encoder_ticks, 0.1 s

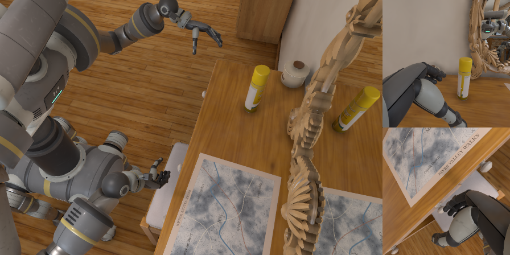R joints 63 50 -69 131 -143 53 -20, 521 -6 158, 15 95 -27, 42 -31 -85, 45, tips 13 10 104, 18 68 105, 3 68 105, -10 69 102, -23 70 92. L joints 12 44 45 123 72 -66 36, 559 422 323, 44 -55 -71, -88 -44 -20, 81, tips 13 10 103, 18 -89 104, 3 -90 105, -11 -90 102, -24 -88 86. Torso joints 153. Camera 702 -332 940, -14 54 -83, 96 27 1
2767,2614,1261,3535,418,2647,1817,45,13,10,104,18,68,105,3,68,105,-10,69,102,-23,70,92,2183,2545,2561,3443,2862,1292,2452,81,13,10,103,18,-89,104,3,-90,105,-11,-90,102,-24,-88,86,153

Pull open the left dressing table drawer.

2678,2614,1290,3533,352,2587,1905,46,13,9,105,18,69,105,3,68,105,-10,70,102,-24,71,92,2197,2513,2541,3420,2853,1330,2453,81,13,10,103,18,-89,104,3,-90,105,-11,-90,102,-24,-88,86,153
